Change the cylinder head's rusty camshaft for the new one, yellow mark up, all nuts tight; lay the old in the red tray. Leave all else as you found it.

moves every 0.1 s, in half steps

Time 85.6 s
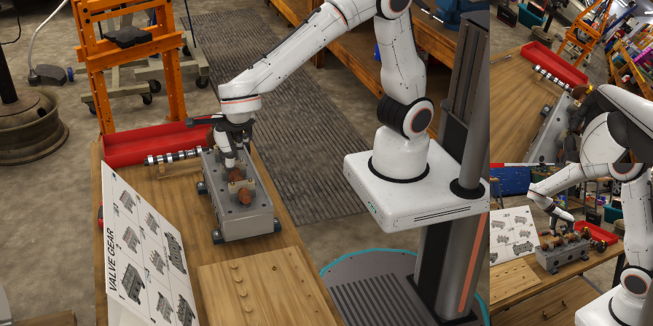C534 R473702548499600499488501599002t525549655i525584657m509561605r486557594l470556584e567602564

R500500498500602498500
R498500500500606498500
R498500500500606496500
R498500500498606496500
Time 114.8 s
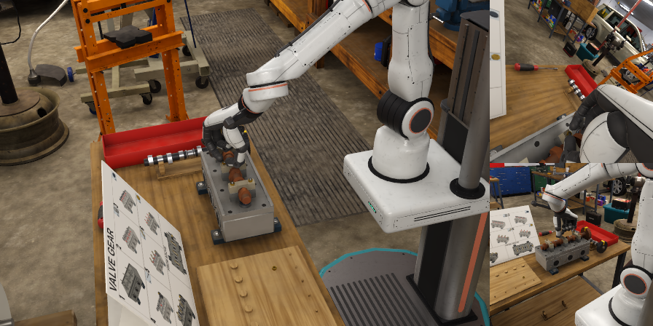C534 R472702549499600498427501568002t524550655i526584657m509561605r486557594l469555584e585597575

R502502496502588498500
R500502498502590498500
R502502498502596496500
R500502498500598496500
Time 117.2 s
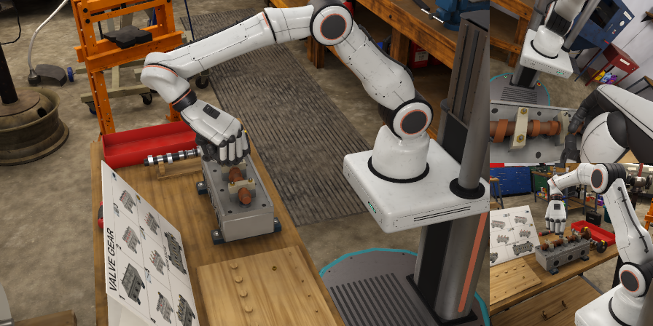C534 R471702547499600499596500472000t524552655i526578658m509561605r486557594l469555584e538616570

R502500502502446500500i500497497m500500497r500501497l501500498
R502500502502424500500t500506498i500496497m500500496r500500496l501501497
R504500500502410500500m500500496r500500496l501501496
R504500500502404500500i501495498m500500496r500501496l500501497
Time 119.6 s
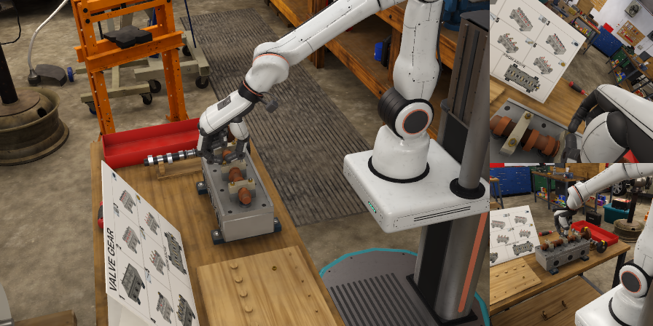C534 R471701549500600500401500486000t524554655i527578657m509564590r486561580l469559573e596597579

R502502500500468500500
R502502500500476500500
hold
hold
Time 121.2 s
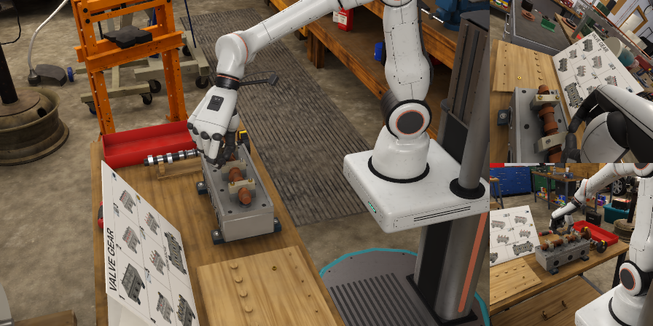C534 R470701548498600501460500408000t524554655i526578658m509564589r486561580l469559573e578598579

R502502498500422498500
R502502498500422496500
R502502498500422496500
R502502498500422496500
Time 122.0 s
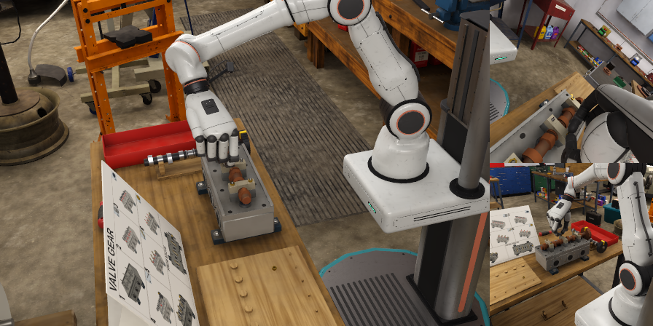C534 R471700548498600499548500412000t524554655i526578658m509564589r486561580l469559573e550608578

R502492500
R502494500t502506496i501495497
R502494500t502504498i501496497m500500501
Rt501503499m500499503r500499502l501499502
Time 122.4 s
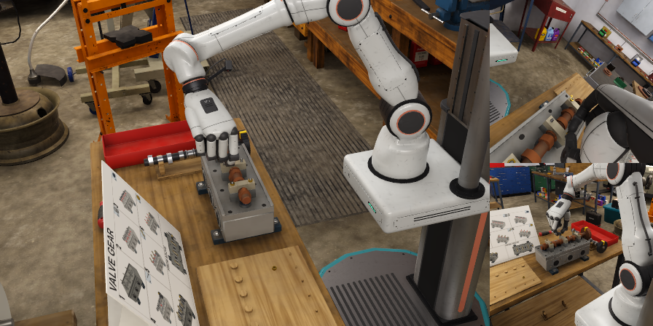C534 R471699547499600499548500412000t525555654i526579658m509564589r486561580l469559573e550608578

R502496502m500499504r500499503
Rt500502499m500499504l501499503
Rm500500503r500500502l501499502
R502496500i500497499
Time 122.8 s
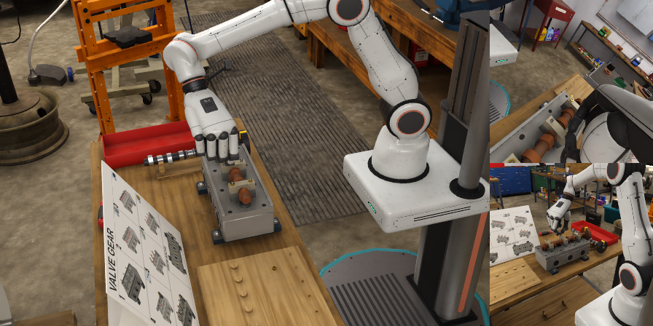C534 R471699547499600499548500412000t525554654i526578657m509563594r486560583l470558576e550608578

R500480494500502500500m500500502r500499502l501499502
R492468482500510500500t500503499m500500502
R476474454500526500500
R464488426500540500500
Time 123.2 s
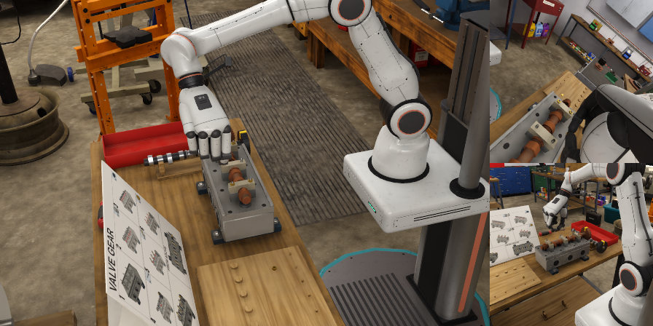C534 R467694540500600500536500407000t525555654i526579658m509563595r486559585l470557577e550608577

R468498408500548502500
R482500400500550504500t500502499m500500501r500500501l500500501
R506498396498552504500m500500502
R526498398496552506500
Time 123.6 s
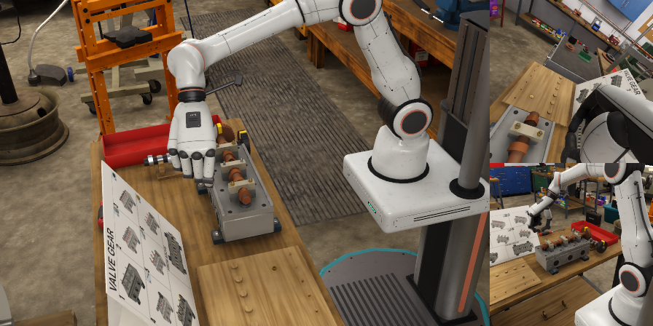C534 R464695518502600501499501400000t525555654i526579658m509562597r486559586l469557578e554606572

R536500400496552506500r500499501l501500501
R540506406498550506500m499500501
R546528418498552504500m499500502
R552552436496552504500r499500501l500500501
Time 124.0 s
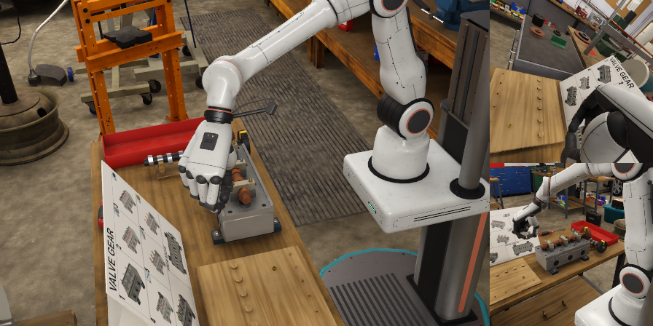C534 R473700499502600501460502408000t525555654i526579658m509562598r486558587l470557579e568601569

R554570454496550506500
R554574466498546506500
R546566476500538504500
R538554480500532502500
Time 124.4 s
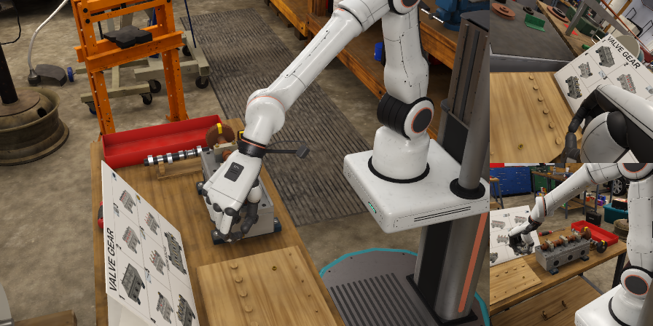C534 R483715492501600501433501426000t525555654i526579658m509562599r486558588l469557580e576599568

R530544484498526502500t499501500m500500501
R526536488498520502500
R524532490500518502500
R520528488500516502500i501497498
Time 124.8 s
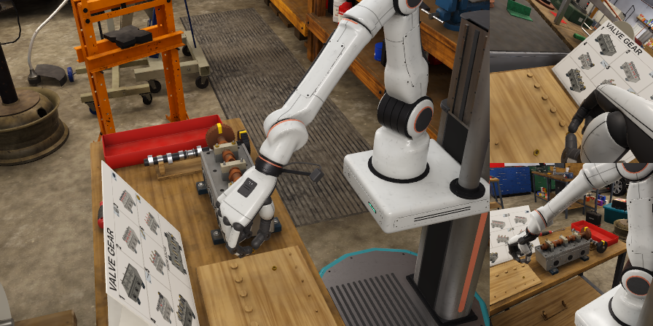C534 R488723488500600500422500438000t524554655i526578658m509562599r486558588l469557580e576599566

R518528490500514502500
R516526494500512500500r500500501
R514528494500512500500
R512530494500510500500
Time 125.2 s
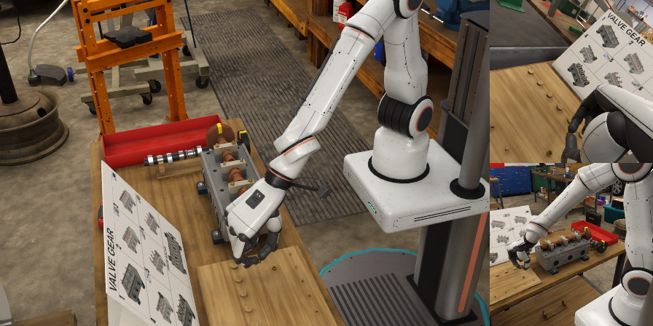C534 R491730486500600500416500445000t524554655i526578657m509562599r486558588l469557580e575600563

R510532496500508500500
R504530500
R502528500
R502518502
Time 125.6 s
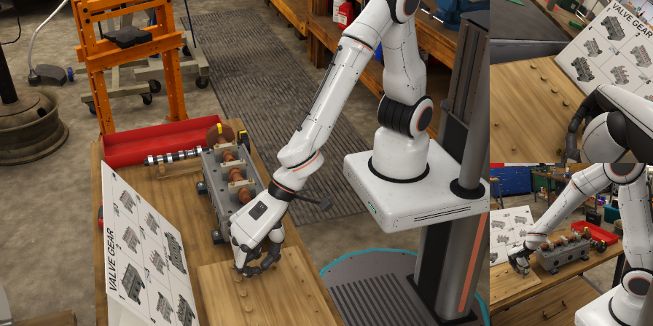C534 R492737485500600501415501447000t524554655i526578657m509562599r486558588l469557580e572601559

R502512502
hold
R500500502
hold
hold
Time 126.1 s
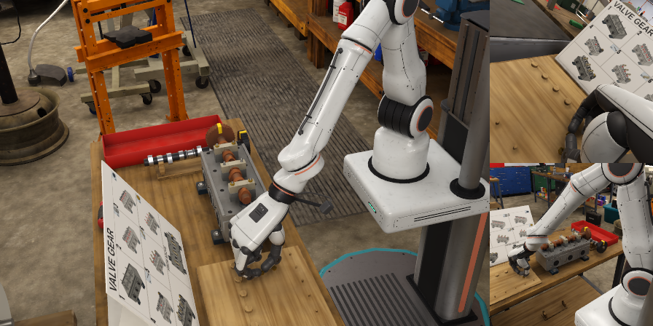C534 R492737485500600500415500447000t523553655i527578657m509562599r486558588l469557580e571602558

R500496504i500499500
R500492504t500501500i500499500
R500484502t500499500i500501500
R500476502500504500500t500498500i500502499
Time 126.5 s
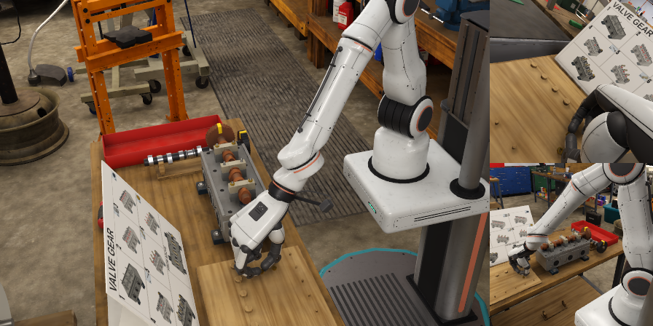C534 R492737486500600500415500447000t523554655i526578657m509562599r486558588l469557580e572601559

R500462506500516502500t500497500i500503500
R500452512500530500500t500496500i499505500m500500503r500500502l500499502
R500446518500550500500t501497500r500500503l500500502
R500446522500564500500m500500503l500500502
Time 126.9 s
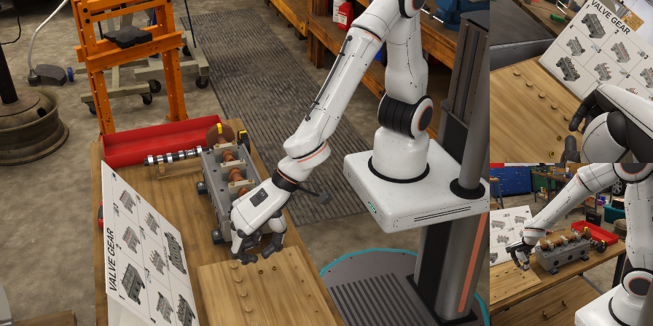C534 R492727488500600500405500468001t524550655i526583657m509562602r486558590l469556581e578600563

R498444524500572500500m500500503r500500503l501500502
R498446524502572500500
R498446522504572500500m500500502r500499502
R498446522504572498500l501499501
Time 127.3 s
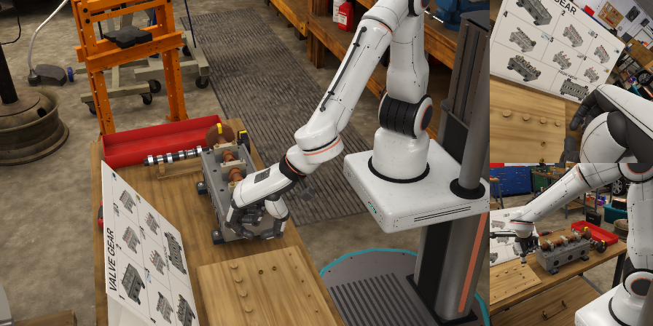C534 R492715493500600499402500522002t524549655i526584657m509562604r486558593l470556583e580599562

R498446522502574498500m500500501
R498448524502574498500
R498446524504574498500l500500501
R498446526504576498500
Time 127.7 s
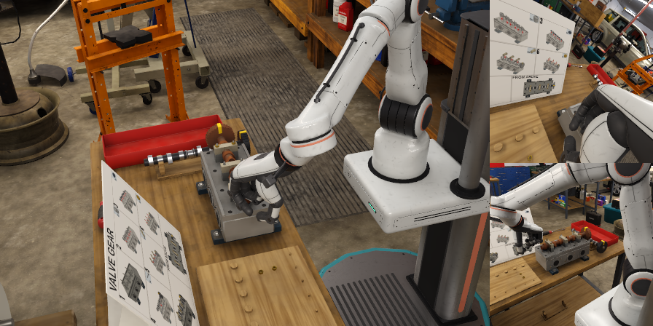C534 R491703498500600498429501570002t524549655i526584657m509562605r486557594l470555584e576601556

R494452536502584498500
R492462552502590498500
R488480572502596496500
R484494590502600496500
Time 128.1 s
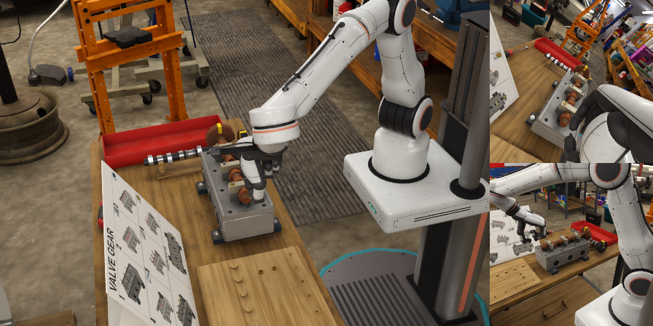C534 R490695508499600498489502599002t524549655i526584657m509562605r486557594l470555585e567606551

R480502598502602498500
R480500600502602498500
R480500602502604498500
R482500604500604498500
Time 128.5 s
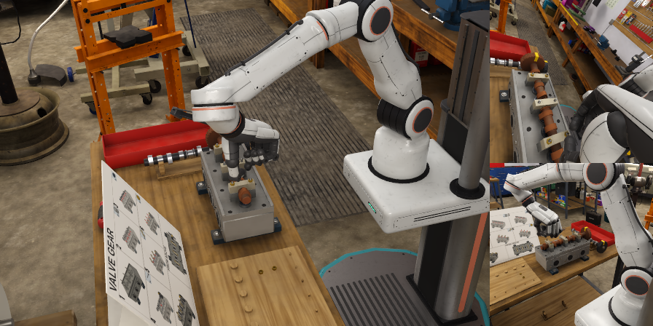C534 R486695526499600499553502585002t524549655i526584657m509562605r486557594l470555585e555609555

R480500604500604498500
R480500604500604498500
R482500602500602498500
R482500602500602498500
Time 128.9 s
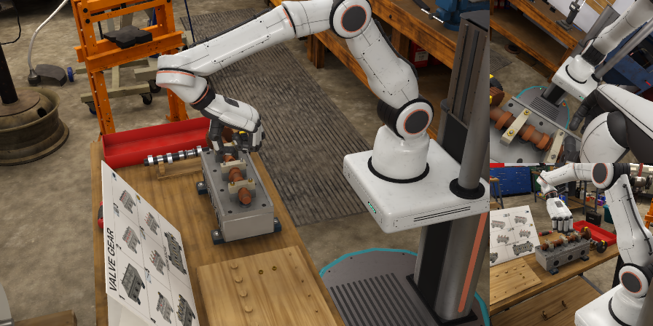C534 R481695551500600499599501511002t524549655i526584657m509562605r486557594l470555585e547611567

R482500602500600500500
R482502598500594502500
R488516572500568502500
R494530544500542502500
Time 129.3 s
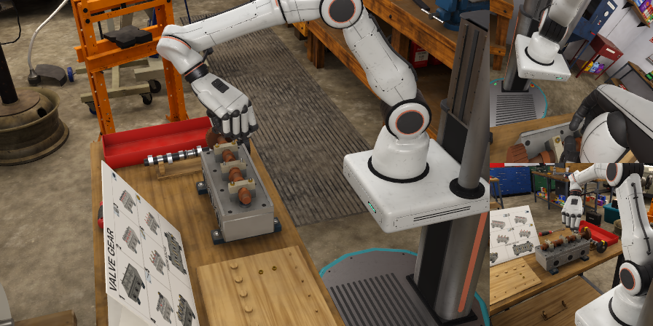C534 R477696570501600500584499446002t524549655i526584657m509562605r486557594l470555585e546610580

R498532518500518502500
R502526506500504504500
R502514500
hold
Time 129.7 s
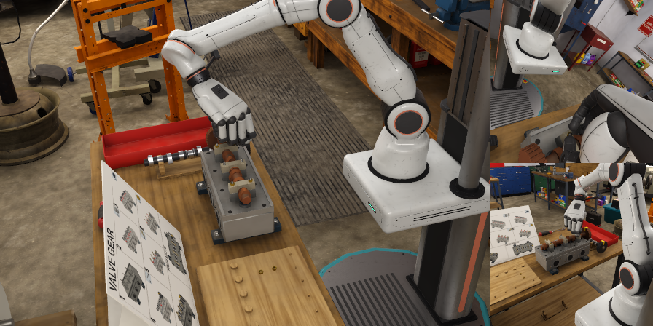C534 R476702573500600500579500439002t524549655i526584657m509562605r486557594l470555585e546610582

R502498500
hold
R502500500t500503500i500497500
R502500500500498500500t500505500i500494500
